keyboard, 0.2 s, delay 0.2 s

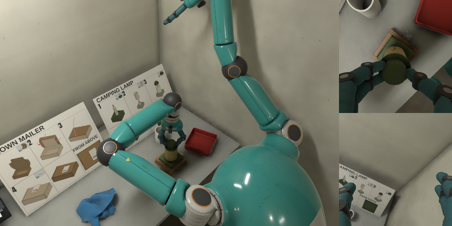R 21 444 1073, -61 60 51, 39 -33 86, 126, tips 0 -75 146, 12 74 147, -12 74 147. L 14 915 784, 0 100 0, 98 0 -18, 32, tips 0 25 145, 12 -24 146, -12 -25 147. Camera 1864, 0 69 73, 100 0 0

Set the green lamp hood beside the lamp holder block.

L> q25 x15
